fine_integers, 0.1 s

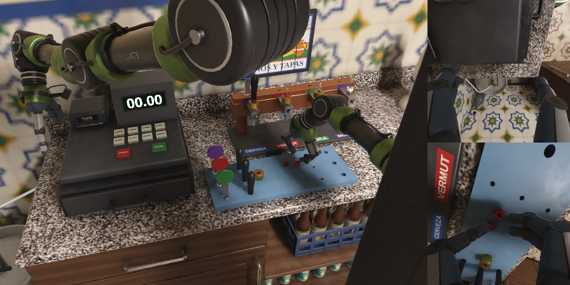R 514 -105 957, 2 2 -100, -86 -50 -3, 27, tips 0 -22 129, 12 21 131, -12 21 131. L 579 627 1150, 0 0 -100, -99 12 0, 126, tips 0 75 145, 12 -74 147, -12 -74 147. Base. Camera -289 327 1687, 79 -15 -60, -21 -98 -4
51434,-10458,95721,-26970,15540,-187,2657,0,-2240,12925,1152,2125,13085,-1151,2129,13092,57913,62696,114975,20820,-23509,-5,12610,0,7518,14543,1152,-7408,14653,-1151,-7408,14653,0,0,0

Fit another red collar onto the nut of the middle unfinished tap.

51440,-10482,95670,-26990,15602,-182,2642,0,-2186,12915,1151,2136,13076,-1152,2139,13084,57948,62723,114949,20819,-23508,-11,12610,0,7519,14542,1152,-7409,14653,-1151,-7409,14653,2,-1,0
